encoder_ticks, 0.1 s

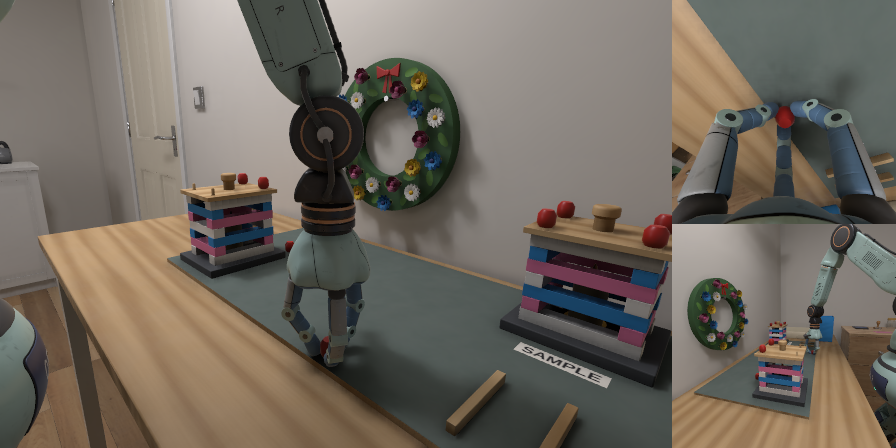R joints 33 31 122 13 21 13, 322 -231 25, 1 0 -100, 52 -86 0, 16, tips 0 -16 147, 15 8 147, -13 8 147. Torso joints 268. Base. Camera 53 -525 283, 67 70 -25, 73 -69 1
2429,2399,3430,2201,2286,2197,16,0,-16,147,15,8,147,-13,8,147,268,0,0,2048

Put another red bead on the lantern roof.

2429,2396,3431,2200,2288,2197,0,0,-6,142,1,1,139,-1,0,139,268,0,0,2048
